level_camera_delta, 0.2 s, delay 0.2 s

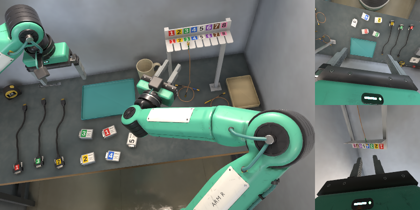R -19 643 478, 48 1 88, -88 0 48, 31. L -341 601 430, 0 100 0, -99 0 -11, 110. Camera 1046, -9 88 47, 100 10 0

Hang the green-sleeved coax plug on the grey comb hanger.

done
